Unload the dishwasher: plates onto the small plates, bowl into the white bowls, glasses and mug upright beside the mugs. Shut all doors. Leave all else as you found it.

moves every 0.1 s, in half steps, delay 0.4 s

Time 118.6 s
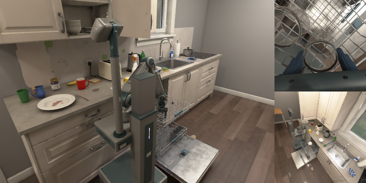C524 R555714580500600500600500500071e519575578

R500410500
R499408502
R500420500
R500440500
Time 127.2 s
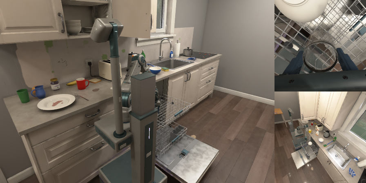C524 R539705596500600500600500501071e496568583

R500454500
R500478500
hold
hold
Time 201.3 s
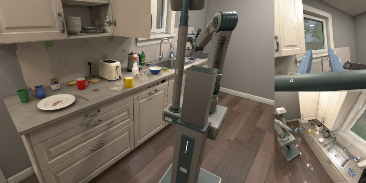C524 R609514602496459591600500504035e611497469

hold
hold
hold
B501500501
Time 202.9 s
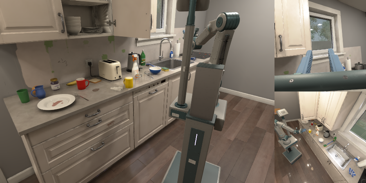C524 R601513625480459589598500522035e628497496

B574506572
R499500502 B574506573
B574506570
B574506569
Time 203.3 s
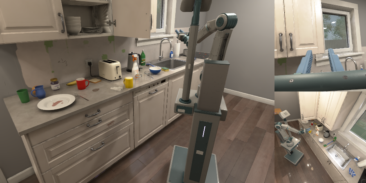C524 R587513645463459583591500541035e639497524

B572505567
B568505563
B563505560
B559504557
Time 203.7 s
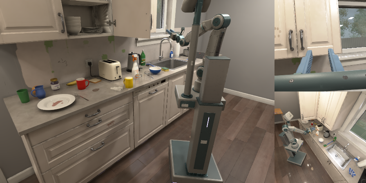C524 R568513664446459574581500559035e644497556

B553504549
B547503543
B540503537
B532502528
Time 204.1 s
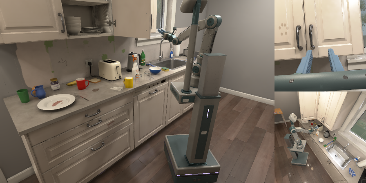C524 R548513676433459562568500573035e643497585

R502500501 B524502520
B516501511
B508501505
hold
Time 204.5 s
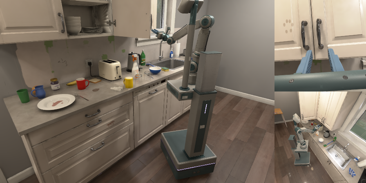C524 R535514682427459555560500580035e640497599

hold
hold
hold
R483484513504500506500 B500500500
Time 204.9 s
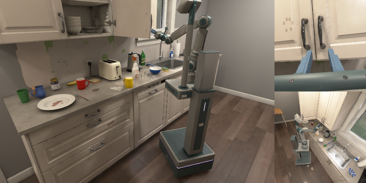C524 R531514685425459552557500582035e638497607

R465466526509498512500
R446456540511498517500
R442450544512498519500
R446450540511498517500
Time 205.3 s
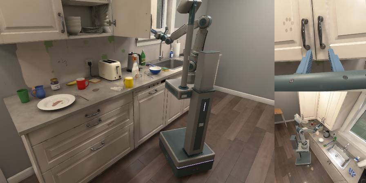C524 R532513685425459552557500582035e638497607

R452456534509498512500
R459462528
R464466525
R467470522
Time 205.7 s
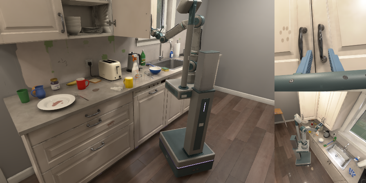C524 R521504693430446548556500583035e627496616

R469474521
R481484512
R494494504
hold
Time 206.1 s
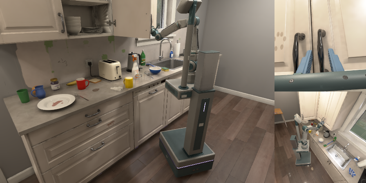C524 R511495699432443546556500583035e618497624

R502498501500500500465
hold
hold
hold
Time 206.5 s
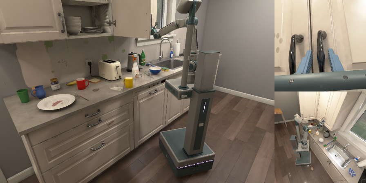C524 R509493701432443546556500583035e616497625

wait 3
R515502486501496498500
R535502474499490497500
R556502462498486495500
R569502459498484495500
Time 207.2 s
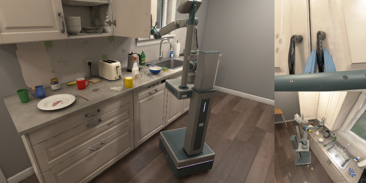C524 R509493701432443546556500583014e616497625

R581502461498482495500
R591502464498480495500
R598500468496480492500
R603500477496482492500
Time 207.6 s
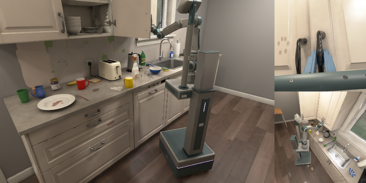C524 R517493696427445541549500587014e622496621

R605500486498484493500
R606500494498486495500
R604500505498486493500
R604500513498488493500
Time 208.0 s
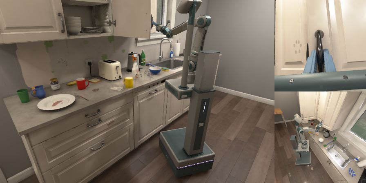C524 R538494688418451529533500594014e640497605

R602498523498490493500
R601498531498492493500
R600498541498494493500
R597498551498496495500
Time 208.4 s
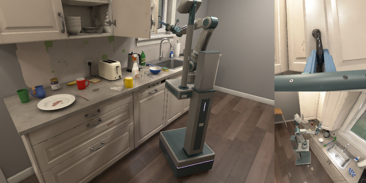C524 R557494687413455520523500597014e646499599

R592496559498498495500
R584496563498498493500
R569496562498500493500
R551496554
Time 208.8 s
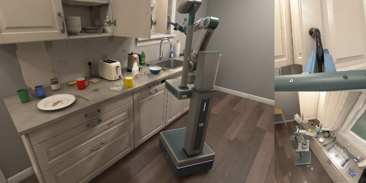C524 R578494692409461515516499599014e648500599

R526496535499502497500
R507496517501502498512
R496496505500502500500
hold
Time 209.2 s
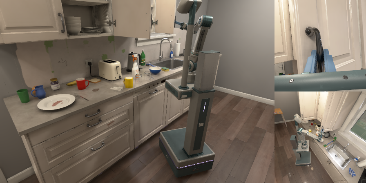C524 R594495703407465512513500599014e641497609

hold
hold
hold
hold
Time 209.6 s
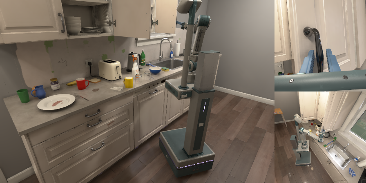C524 R596494707407466513514500599026e638496614

hold
R499498502
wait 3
R531512496
R561524489
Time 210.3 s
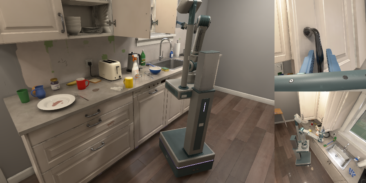C524 R596494707407466513514500599026e638496614

R574542477496502499500
R560558462491502495500
R517572434489486488500
R473580414489468483474e519504477
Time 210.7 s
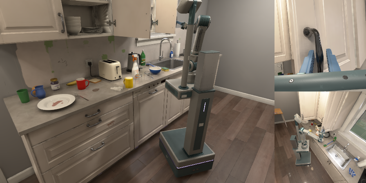C524 R600495706407466513514500599026e638496615

R434578409491464482500
R413570410493468483500
R401560413497476484500
R394554421500480487500
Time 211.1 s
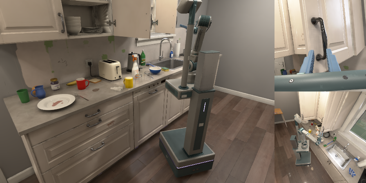C524 R609508696405472510509505599026e640497610

R390548428503484491500
R385546428505484491500
R385544430505484491500
R384540432505484491500
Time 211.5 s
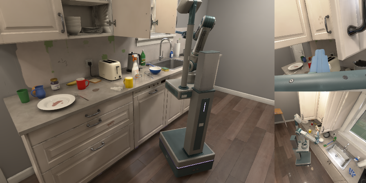C524 R591522678402482492490509599000e646499601

R383536434505486491500
R381534435504488489500
R379530435502492488500
R378524436500494489500
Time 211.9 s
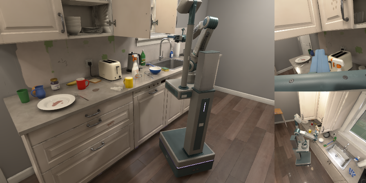C524 R571530665403487481480507598000e647499600

R378520436498494493500
R377516438497492497500
R375512440497492503500
R376506438497492509500
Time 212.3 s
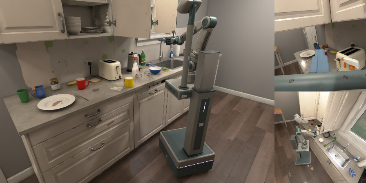C524 R543538650404495472472506596000e644498604

R376496436498490518500
R379484435499486527500
R384466432497478533500
R396448434495472532500
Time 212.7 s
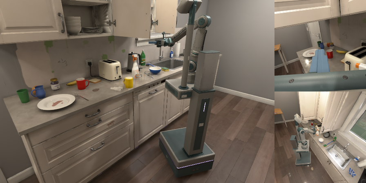C524 R518541637406495466466508594000e631496614

R422430450497472522500
R452418466495476513500
R480416485
R494426494
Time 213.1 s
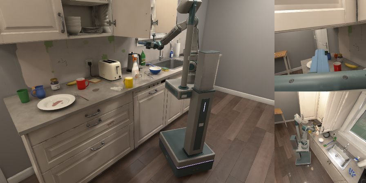C524 R494536622414477455453502588000e609498625

R498454499500500500500
R500480500
hold
hold
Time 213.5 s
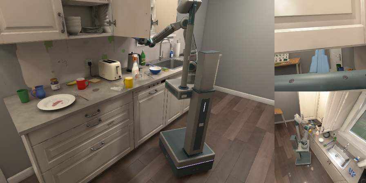C524 R486521616423469445442500581000e607499626

R491500488
R480502478
R475502474
R480500478500502500500
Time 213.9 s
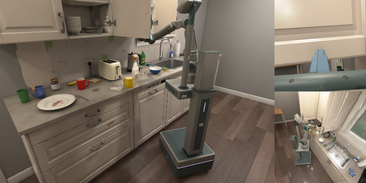C524 R485517616423469444442500581000e608499625

R483498477500506500500
R476500472500508500500
R455500459500516500500
R432500445500524500500
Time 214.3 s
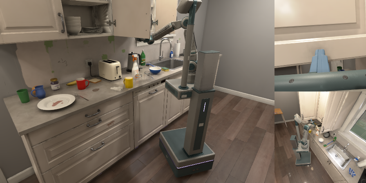C524 R482517612423469445442500581000e605499625

R414500438502530501500
R406502442502532501500e444516478
R400502452500534500500
R396502464500536500500
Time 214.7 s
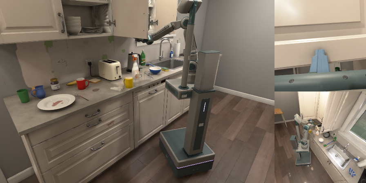C524 R477517608419469450447500585000e604499624

R390502483501536498500
R389502497501536498500
R392502511500534500500
R397502521500534500500
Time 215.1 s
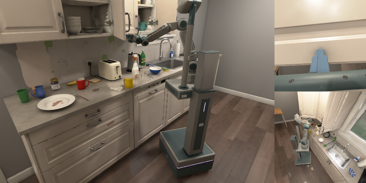C524 R459516596410469469467500594000e593503621

R409500530500530500500
R423500532500528500500
R439498534502524501500
R453498530502518501500
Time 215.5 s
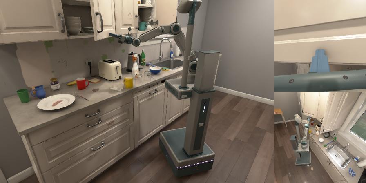C524 R436517594405469491491500600000e576512615

R466498524499514502500
R476500519499510502500
R488500509500506500500
hold
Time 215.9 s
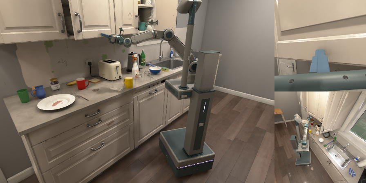C524 R420517600405469510510500599000e562523609

hold
R501498503
R503500497
R524506479
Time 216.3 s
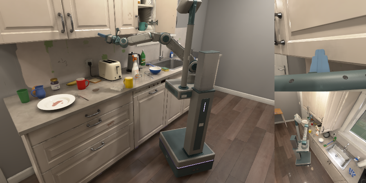C524 R414517604406469517518500598000e556529607

R549518458
R570542450505508491500
R581568456510516484500
R586592471507518479500
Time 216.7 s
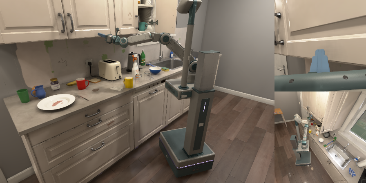C524 R414517604406469517518500598000e556529607

R586606483502520477540
R586612492495526483540
R583614493493534491540
R579616493489538496540e491518452
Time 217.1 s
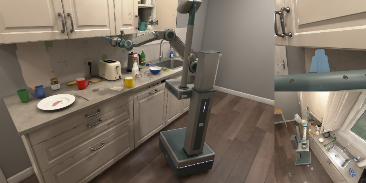C524 R427525595406473520522495597000e566520603

R577618499484540499540e483526452
R576622505481536493530e483526462
R575626509482530485500
R574626513482526479500
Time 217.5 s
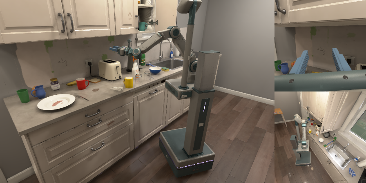C524 R444547592408484537538494592055e572516597

R572628512479524476500
R570632512478520473500
R569630509476516472500
R567626508477512475500
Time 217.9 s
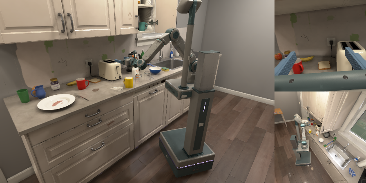C524 R460572593419495559559501581110e569521590

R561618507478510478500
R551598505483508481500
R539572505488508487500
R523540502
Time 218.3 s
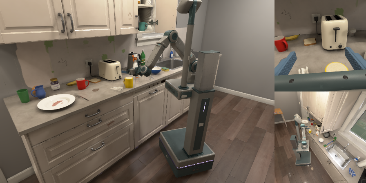C524 R474599595429519568570501572110e566524589

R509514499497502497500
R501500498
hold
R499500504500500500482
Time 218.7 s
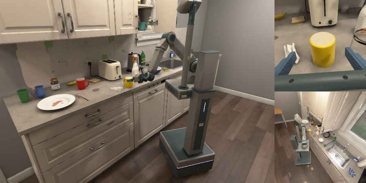C524 R486621596438536569574500567110e562528588

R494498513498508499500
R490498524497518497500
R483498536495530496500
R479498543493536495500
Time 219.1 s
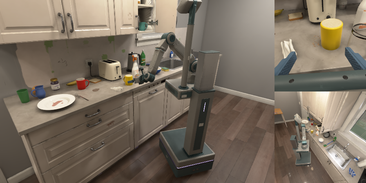C524 R486622596438538569575500567110e562528589

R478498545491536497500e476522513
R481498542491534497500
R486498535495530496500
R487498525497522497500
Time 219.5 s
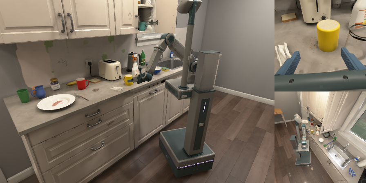C524 R484621600447540575582500557092e560530590

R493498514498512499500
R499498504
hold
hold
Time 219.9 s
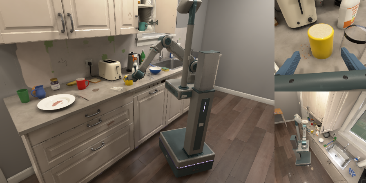C524 R480621609468546583593500536092e555535593

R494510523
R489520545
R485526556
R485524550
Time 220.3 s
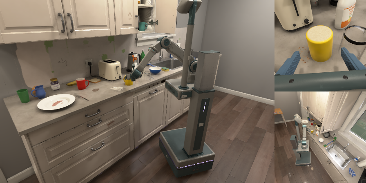C524 R479621611473547584595500531092e553536594

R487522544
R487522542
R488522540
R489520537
